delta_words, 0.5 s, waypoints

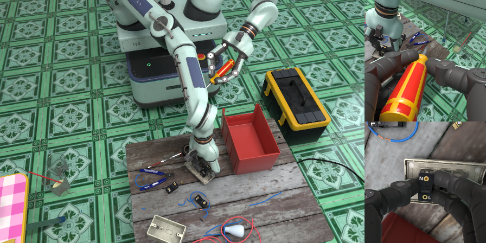R 77 953 510, 9 99 -11, -65 15 75, 15, tips 0 -18 176, 15 19 178, -15 19 178. L 107 718 753, -61 51 -60, -78 -28 55, 5, tips 0 10 172, 15 -18 177, -15 -16 181. Camera 999, -1 79 61, 100 1 0

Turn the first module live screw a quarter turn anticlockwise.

R left 13 up 51 away 7 tipnear 1 cw 1 tipright 4 close 15t500523490i500482493m500481493 L left 14 down 8 near 10 tipaway 0 close 5t500480488i500523490m500515495
